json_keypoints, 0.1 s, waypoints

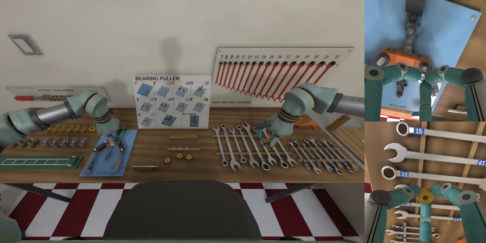R 440 -383 101, 0 0 -100, 92 -40 0, 19, tips 0 -17 146, 15 9 147, -16 10 146. L 477 328 55, 0 0 -100, 71 -70 0, 9, tips 0 8 132, 13 -7 133, -12 -6 133. Base. Head 0 46. Camera 121 0 566, 69 0 -73, 0 -100 0
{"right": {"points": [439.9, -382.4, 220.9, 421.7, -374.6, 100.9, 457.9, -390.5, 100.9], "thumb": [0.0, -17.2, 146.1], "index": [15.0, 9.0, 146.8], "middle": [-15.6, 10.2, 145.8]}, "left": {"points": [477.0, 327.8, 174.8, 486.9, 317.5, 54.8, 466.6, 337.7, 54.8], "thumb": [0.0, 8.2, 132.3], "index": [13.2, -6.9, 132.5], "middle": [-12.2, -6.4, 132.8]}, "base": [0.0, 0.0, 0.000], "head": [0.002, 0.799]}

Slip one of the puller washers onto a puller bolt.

{"right": {"points": [439.0, -382.2, 221.1, 428.7, -377.3, 101.1, 450.8, -387.1, 101.2], "thumb": [-1.0, -7.2, 142.1], "index": [-1.0, 1.0, 137.7], "middle": [1.4, 2.2, 136.8]}, "left": {"points": [479.5, 324.8, 171.0, 486.3, 317.6, 51.0, 472.1, 331.6, 51.0], "thumb": [0.0, 6.3, 131.2], "index": [9.3, -6.1, 130.6], "middle": [-7.6, -4.3, 130.3]}, "base": [-0.1, 0.1, 0.000], "head": [0.008, 0.800]}
